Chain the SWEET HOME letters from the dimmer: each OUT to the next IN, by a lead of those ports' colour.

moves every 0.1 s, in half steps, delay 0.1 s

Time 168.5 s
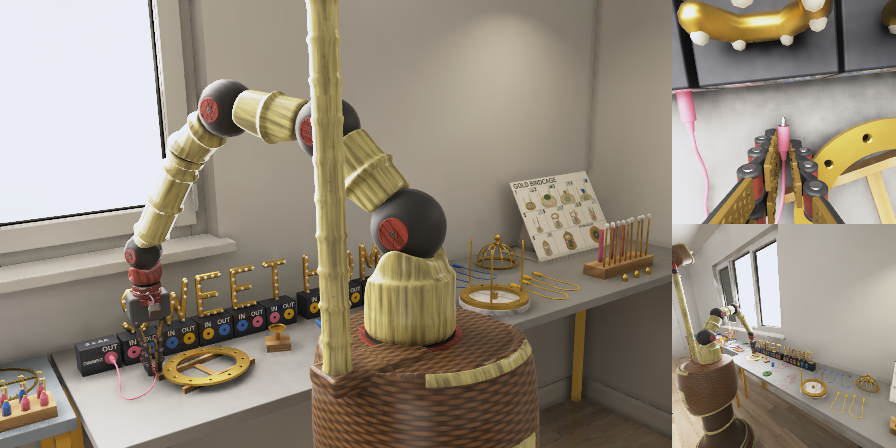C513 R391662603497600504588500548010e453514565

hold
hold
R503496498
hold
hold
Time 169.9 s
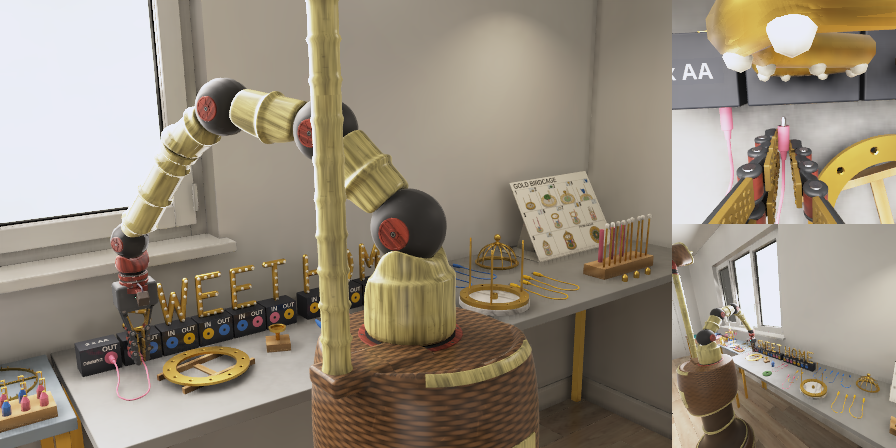C513 R384655604498600504585500553010e452513564

R504494499
hold
R502498499
R500498500
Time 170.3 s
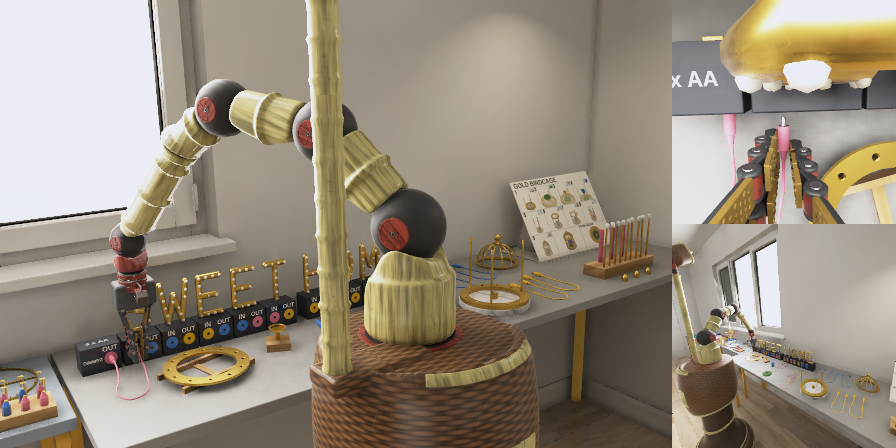C513 R383655605497600504584500554010e452513564

R497498502500498500500
R496496505499498498500
R496496508
R494496512
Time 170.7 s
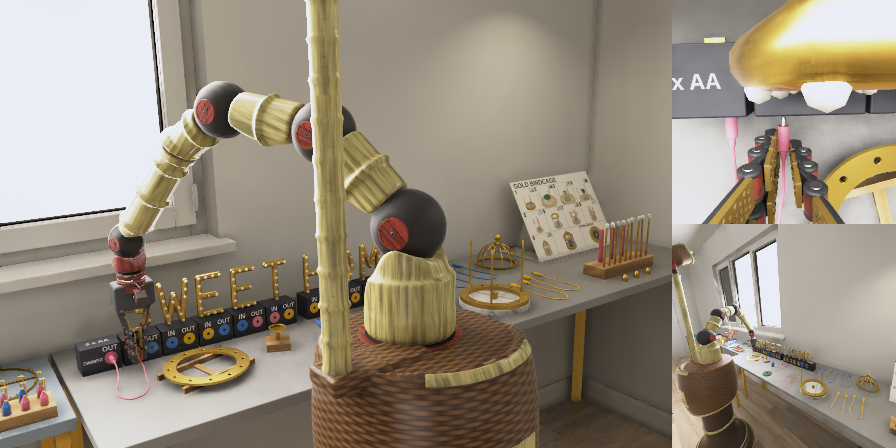C513 R382655605498600504584500555010e451514565

R495494509
R495492509
R491492512
R490490513
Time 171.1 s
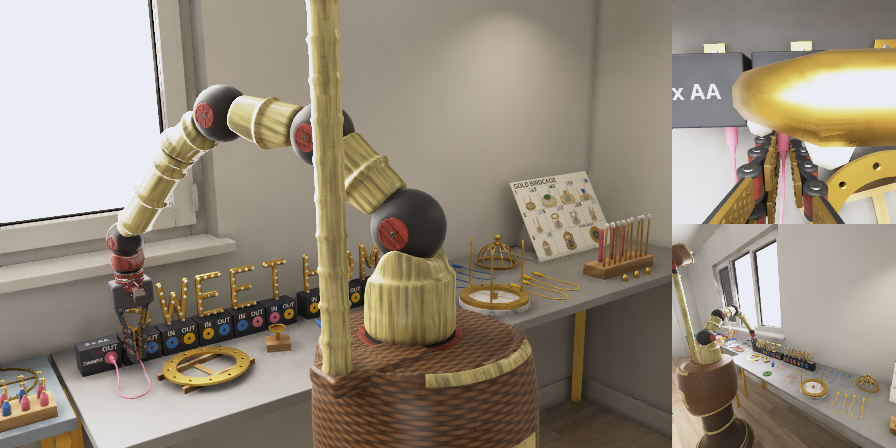C513 R381655607499600503584500555010e450516566

R487490515
R486490518
hold
hold
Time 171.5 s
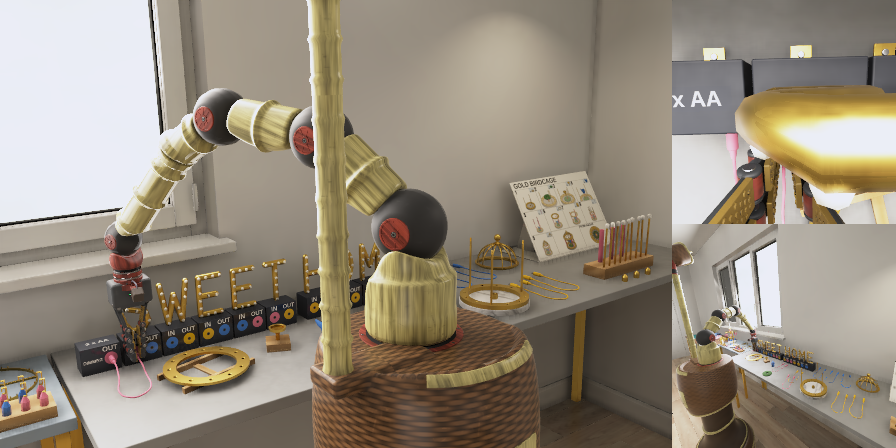C513 R380655608500600502584499554010e450518567

R495492506
R498494501
R502496496
R505496494
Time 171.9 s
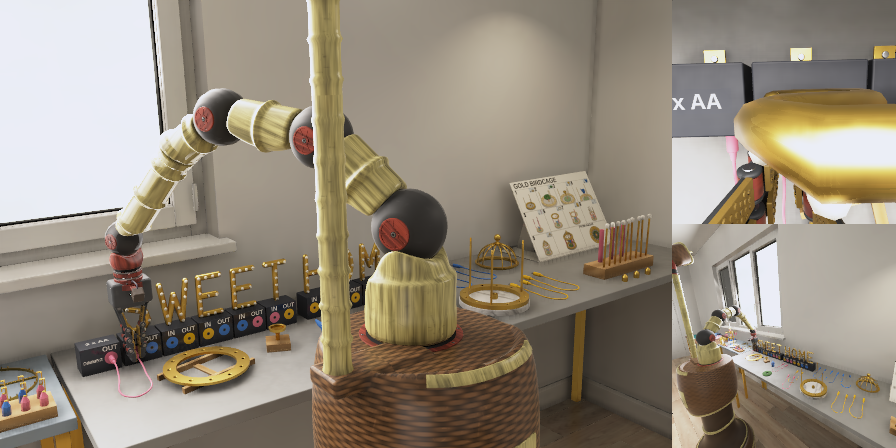C513 R380655608499600503584500555010e450518567

hold
hold
R505496494500500500512
hold
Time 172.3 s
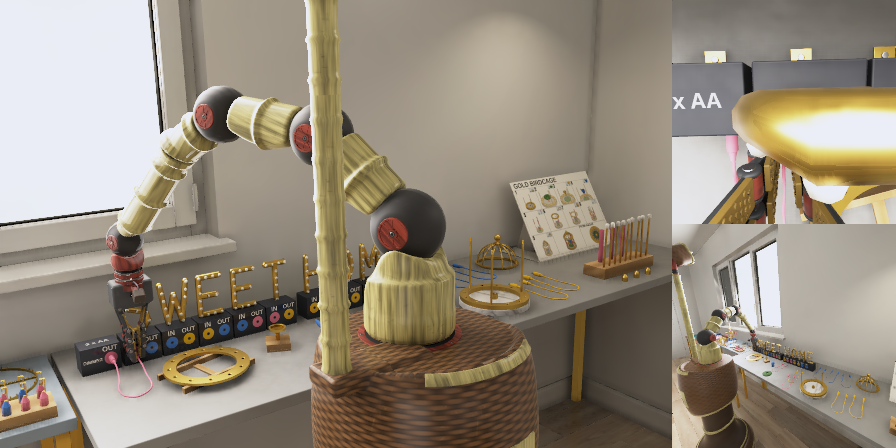C513 R380655608498600504584500555010e450516566

R505496496
hold
hold
hold
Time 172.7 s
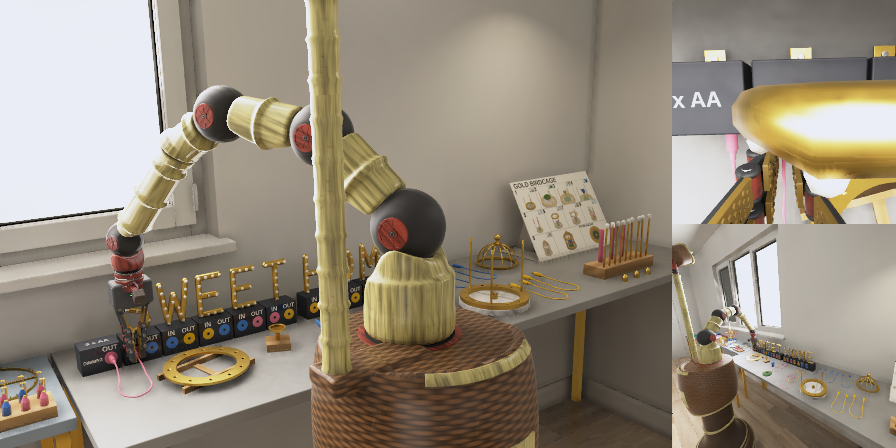C513 R381655608498600504584500555015e450516566

hold
hold
hold
hold
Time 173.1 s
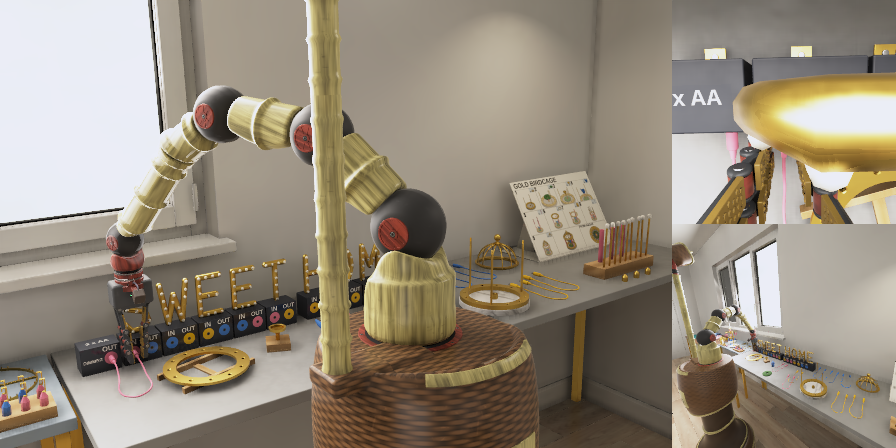C513 R381655608498600504584500555023e450516566

R505480494
R509464488
R516444478
R524438466
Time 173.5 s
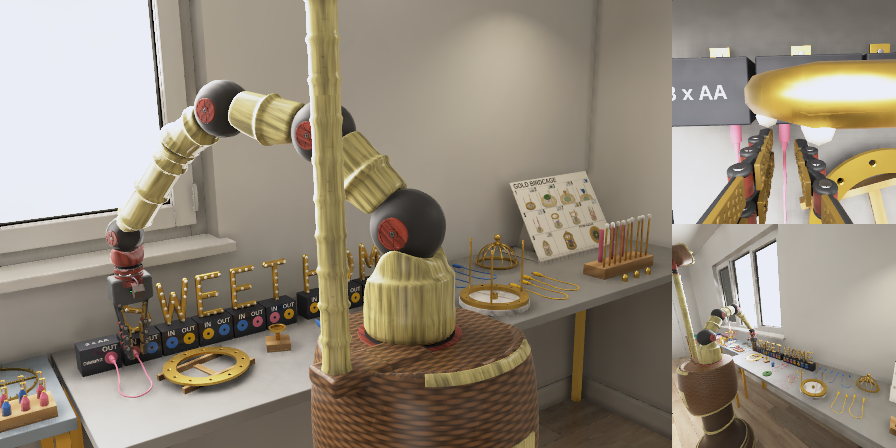C513 R381651606498600504584500555023e451514565

R530436457
R533446454
R528460461
R519472472
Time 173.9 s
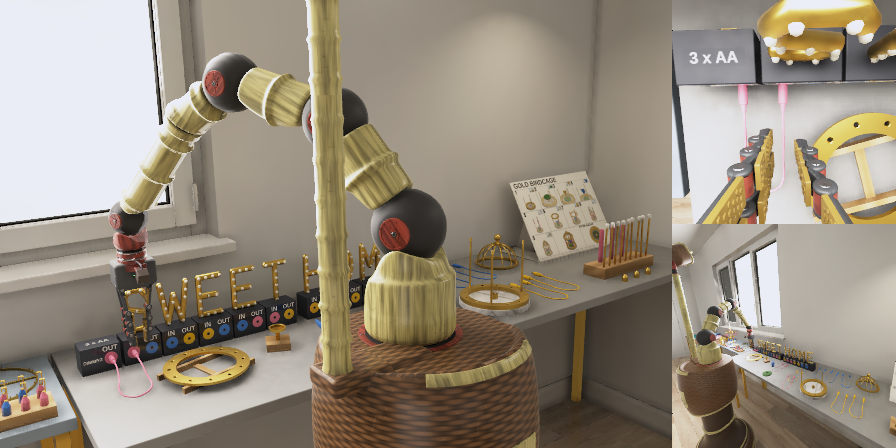C513 R387640598497600504584500555023e457502559

R512484486
hold
hold
hold
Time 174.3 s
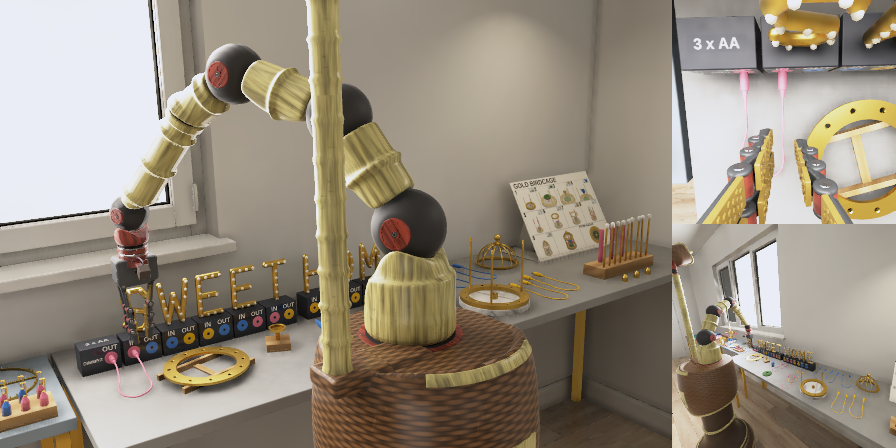C513 R389638595498600504584500555023e459498557

B500498500
B500493500
B500485500
B500476501
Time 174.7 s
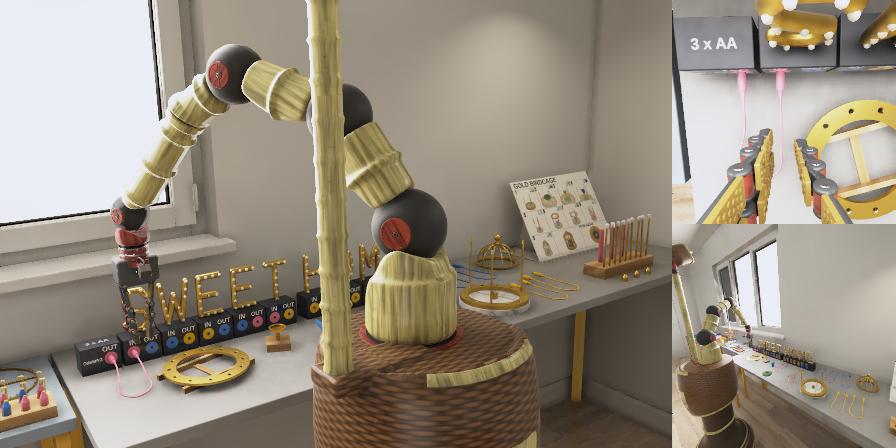C513 R390638596498600504584500555023e460498557

B501467501
B501460501
B501453500
B501446501
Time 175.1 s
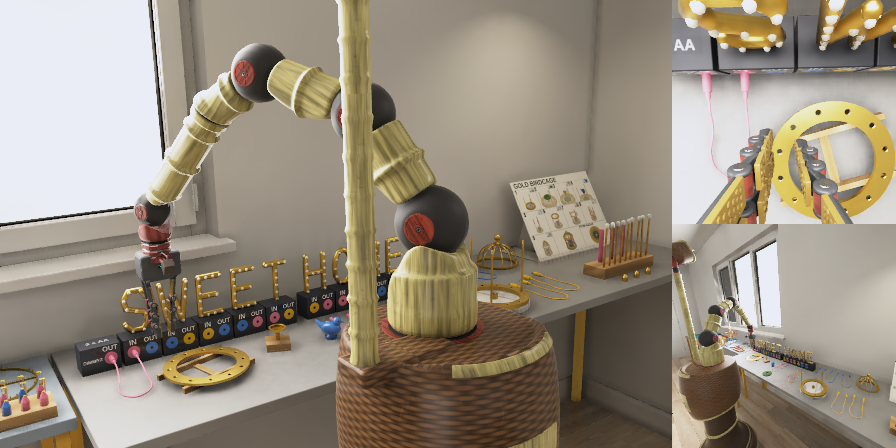C513 R402638604498600504584500555023e471498564

B501440501
B502435501
B502431501
B502428501
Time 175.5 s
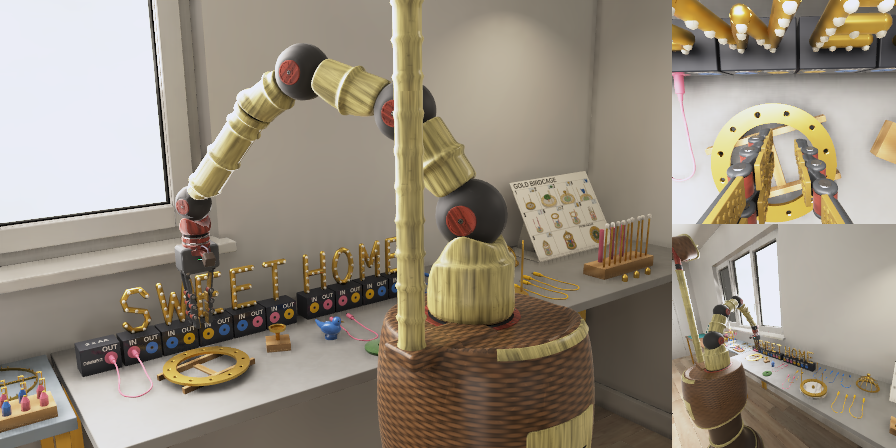C513 R422638617498600504584500555023e490498577

B501426501
B501424501
B501424501
B502425501
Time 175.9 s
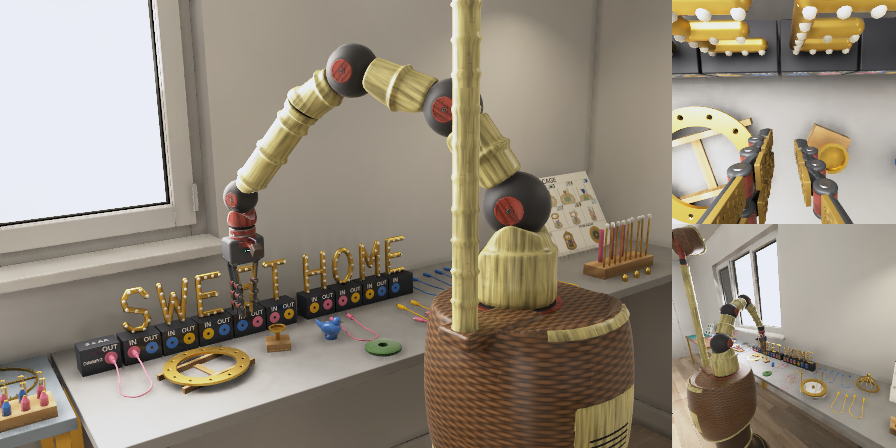C513 R447638634498600504583500555023e515498593

B502427501
B502429502
B501433502
B501438501
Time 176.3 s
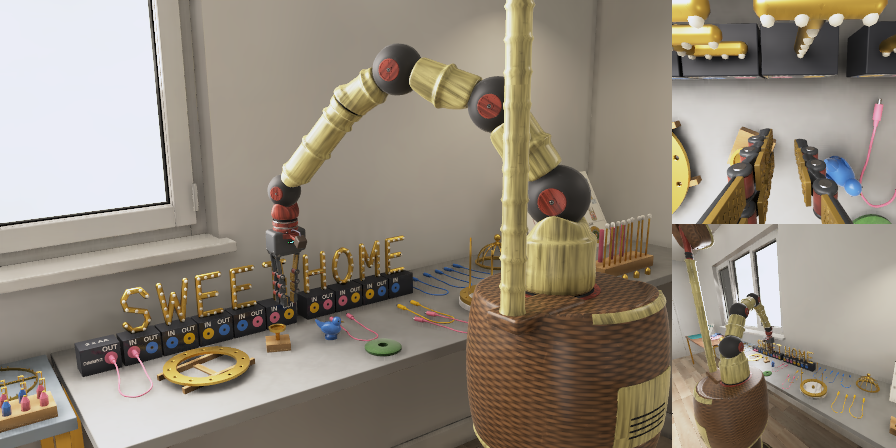C513 R471638650498600503583500556023e539498610

B501443501
B501449501
B501456501
B501464500
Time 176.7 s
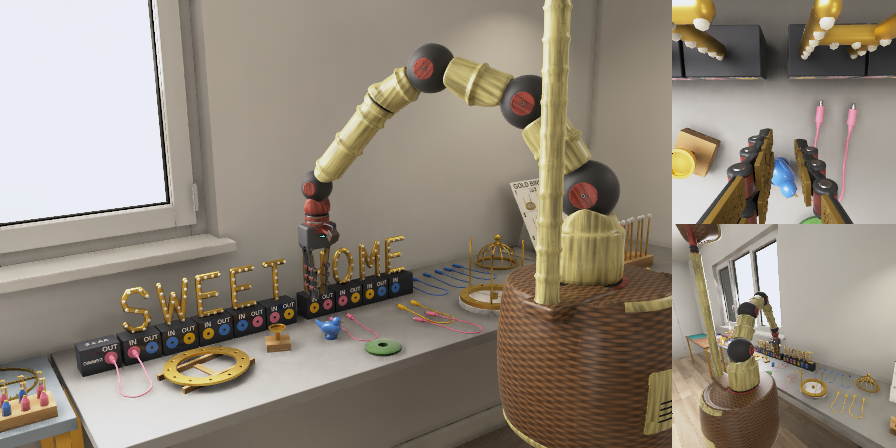C513 R490638662498600503583500556023e558498623

B500472500
B500481500
B500489500
hold
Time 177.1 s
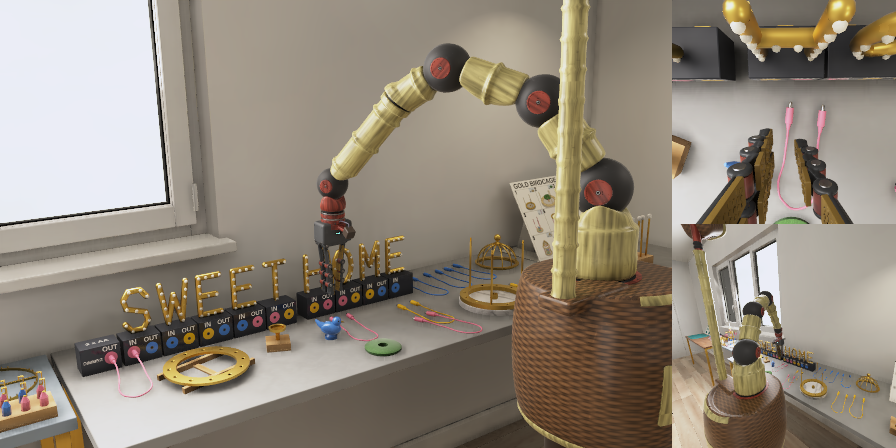C513 R498638668498600503583500556023e568498630

hold
hold
hold
hold
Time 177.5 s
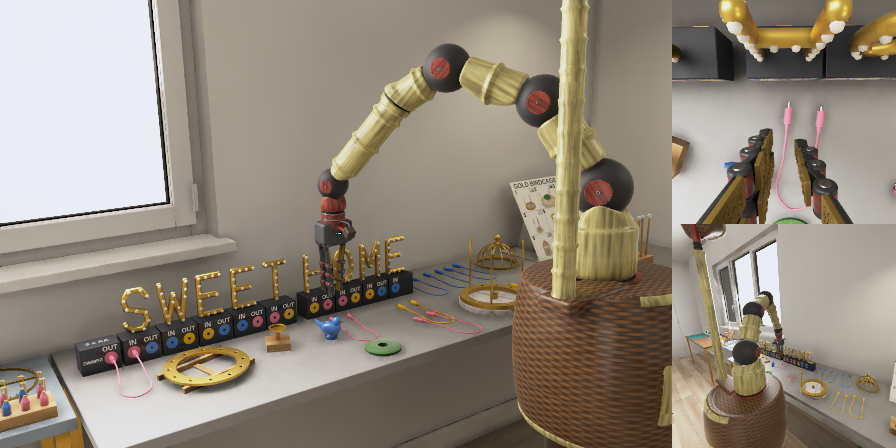C513 R498638668498600504583500556023e569498631

R510478493
R516456485500498500500
R530424483
R548408487500498500500
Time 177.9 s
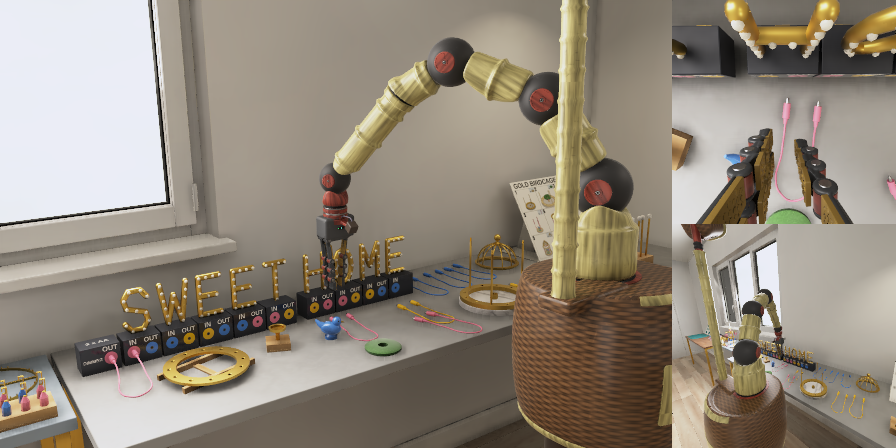C513 R500633667498600504582500557023e572495629

R568402511500498500500
R587414539500496500500
R596440571499496498500
R597468589499496498500
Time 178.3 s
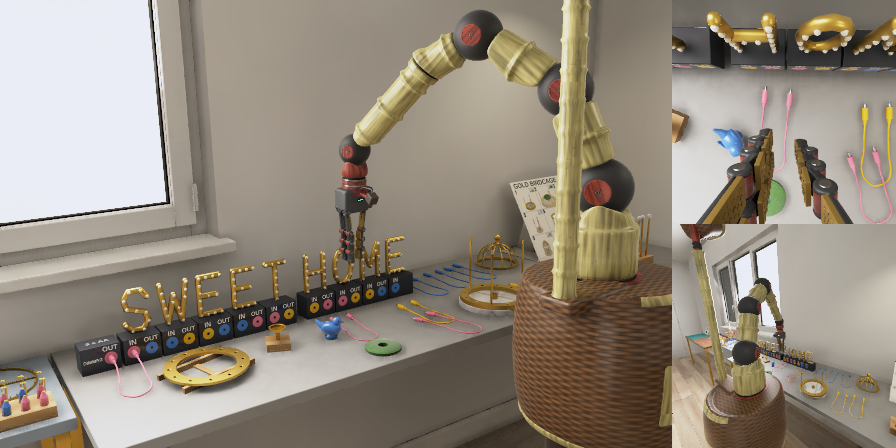C513 R514615670497600504581500558023e585481626

R596488601499496498500
R594496605
R594498605502496499500
R594498605502496499500
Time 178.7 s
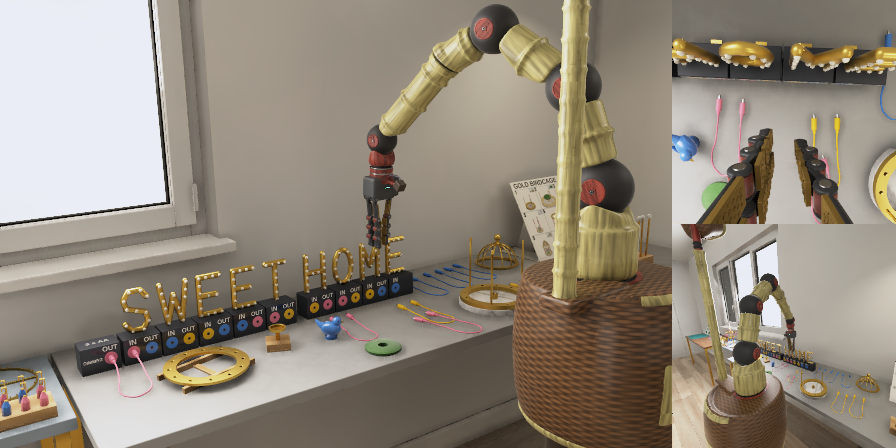C513 R533613691496600503580501560023e596478634

R594496605502496499500
R595498606
R594498607502496499500
R592498606
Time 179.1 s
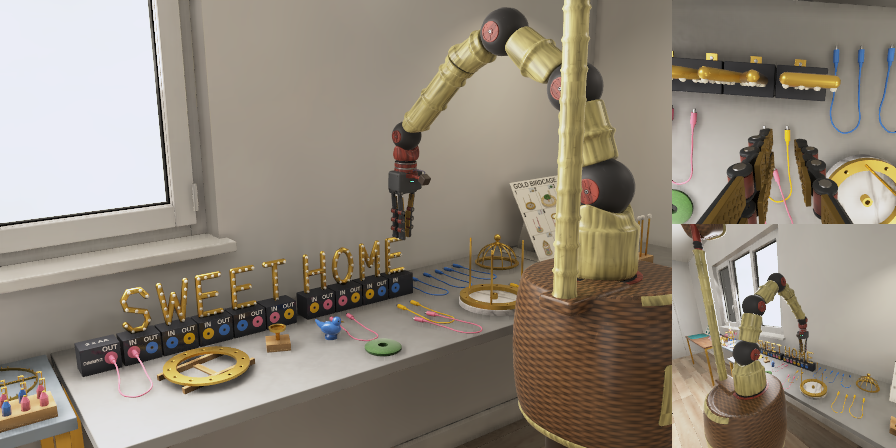C513 R551613712496600503578501562023e604479643

R594498605502496499500
R594498605503496498500
R594498605503496498500
R592500606502496499500
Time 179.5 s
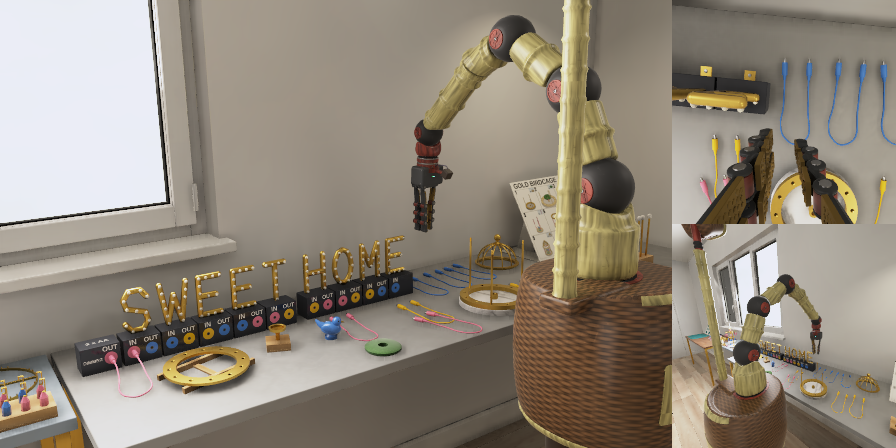C513 R570613734496600503576501565023e611482654

R591506607
R588514607502496499500
R580532603
R570548600503496500500
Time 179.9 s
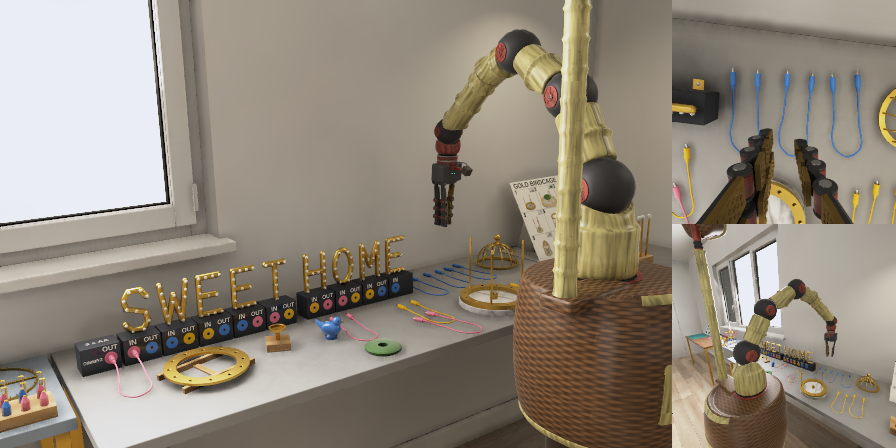C513 R588615756496600502574501567023e618490667

R555568589
R538582577502496499500
R519594561
R506600551504496499500
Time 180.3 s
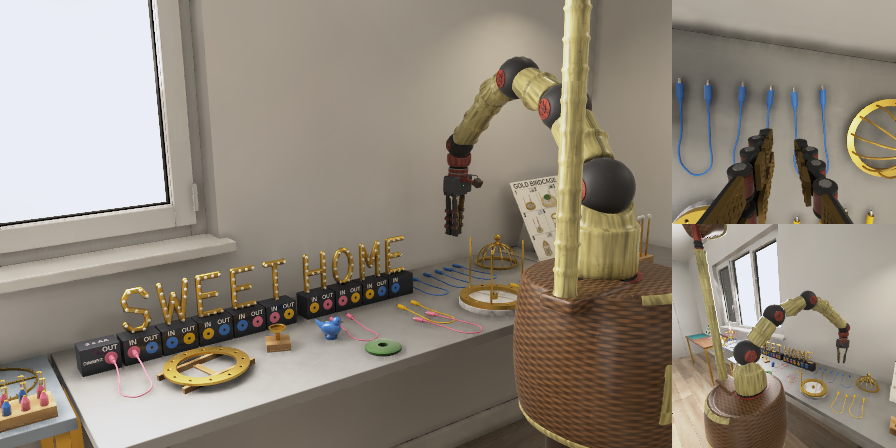C513 R598629774496600502573502569023e623506682

R493602538
R489596528
R488578517503498500500
R487554510
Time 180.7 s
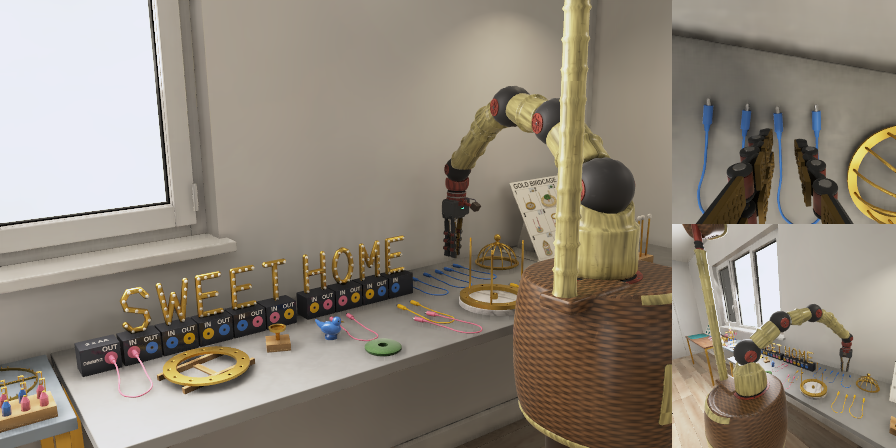C513 R597650782496600503572501570023e622524692

R490524503
hold
hold
hold
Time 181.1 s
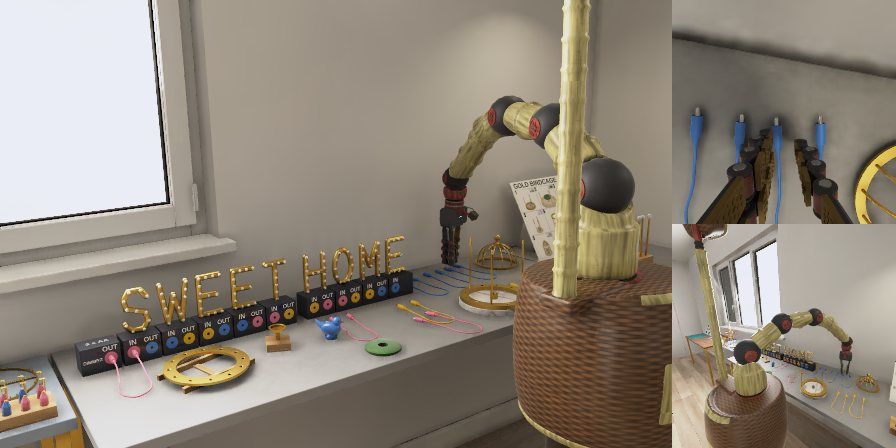C513 R596655783496600503571500570023e620531694

R500498497
hold
R499498498
R498498497
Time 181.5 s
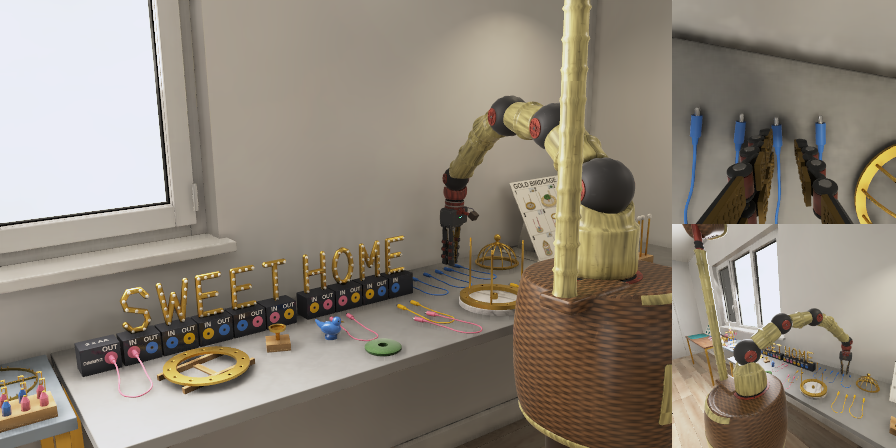C513 R596655783496600503571500570023e621531694

hold
hold
hold
R497508490
R496520481
